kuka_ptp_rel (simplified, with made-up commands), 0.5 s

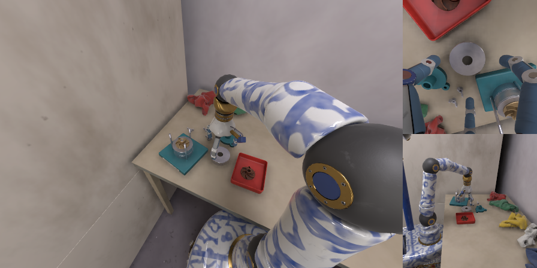R joints -15 3 9 109 -1 68 -81, 398 145 89, 1 0 -100, -25 97 0, 107, tips 0 -62 147, 54 31 147, -53 31 147. Torso joints 350. Base. Camera 18 163 554, 67 10 -73, 15 -99 0

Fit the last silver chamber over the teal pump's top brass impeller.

PTP_REL {A1 0.47, A2 0.62, A3 -0.36, A4 3.06, A5 -0.11, A6 -3.69, A7 -0.73}
GRIP(107.7)
